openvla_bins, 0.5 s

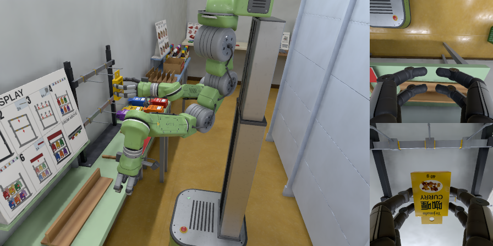R -298 -168 1097, -99 -11 9, -13 46 -88, 65, tips 18 -40 146, 18 41 146, -18 41 146, -18 -41 146. L -197 220 818, -22 85 48, -14 46 -88, 15, tips 18 15 130, 18 -15 131, -18 -15 131, -18 16 131. Base. Camera 698, 6 -88 -47

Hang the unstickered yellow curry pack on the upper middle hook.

99 127 134 128 128 128 102 128 128 128 128 128 128 128 128 128 128 128 128 128 128 128 128 128 128 29 128 128 128 128 128 128 128 128 128 128 128 128 128 128 128
